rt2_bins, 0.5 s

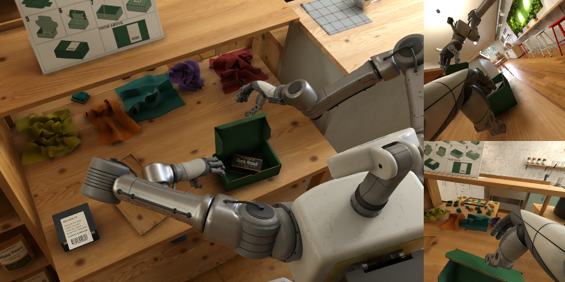R 641 40 255, 7 51 -86, 99 9 14, 43, tips 14 21 134, 25 80 135, 6 81 135, -11 81 132. L 492 198 70, 6 -50 -87, -12 86 -50, 79, tips 11 -4 134, 25 -99 136, 7 -99 135, -12 -99 131. Base. Camera -277 500 1433, 55 -21 -81, -29 -95 5

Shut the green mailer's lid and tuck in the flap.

0 98 126 113 129 131 129 148 128 128 128 128 128 128 128 128 128 128 128 128 128 124 116 128 128 128 61 128 128 128 128 128 128 128 128 128 128 128 128 128 128 128
